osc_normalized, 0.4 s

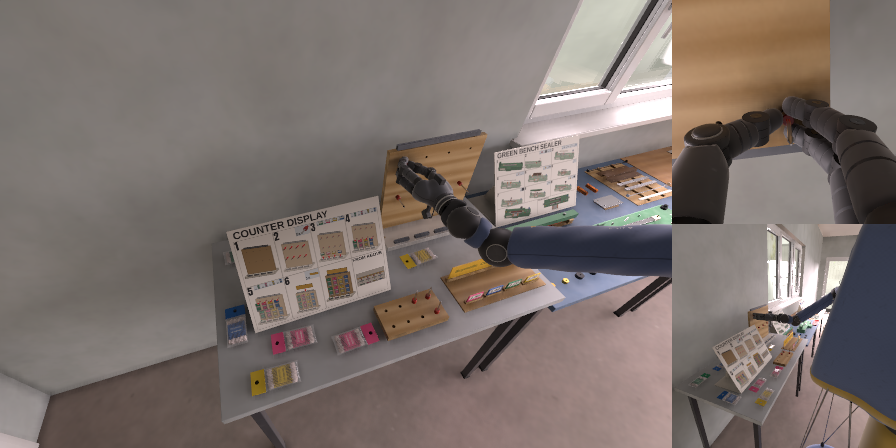R 881 -287 1078, 96 27 -2, -26 95 19, 0, tips 0 -12 176, 15 8 178, -15 11 178. Base. Camera 137 -15 1592, 71 -5 -70, -8 -100 -1

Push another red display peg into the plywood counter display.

[0.000, 0.000, 0.000, 0.000, 0.000, 0.000, 0.81, 0.000, -0.060, 0.006, 0.000, 0.078, 0.004, 0.000, 0.068, 0.006, 0.000, 0.000, 0.000]
